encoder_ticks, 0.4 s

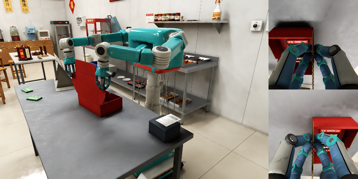R joints 82 26 -64 44 88 -88 -113, 606 -143 210, -3 14 -99, -83 56 10, 6, tips 0 -11 124, 9 0 124, 0 8 124, -11 0 124. L joints 68 45 -54 81 81 -92 -77, 540 209 209, 3 -12 -99, 56 82 -9, 7, tips 0 10 124, 10 0 124, 0 -10 124, -9 0 124. Torso joints 508. Base. Camera 913 1084 547, -52 -78 -35, -83 56 -1
2986,2341,1318,2551,3053,1041,768,6,0,-11,124,9,0,124,0,8,124,-11,0,124,2825,2554,1437,2972,2973,1002,1169,7,0,10,124,10,0,124,0,-10,124,-9,0,124,508,0,0,2048

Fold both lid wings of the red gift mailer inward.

2980,2354,1320,2579,3051,1044,813,0,0,6,114,-13,0,108,0,-15,107,12,0,109,2818,2560,1440,2993,2966,1007,1212,0,0,-9,113,-11,0,109,0,16,107,17,0,107,508,0,0,2048
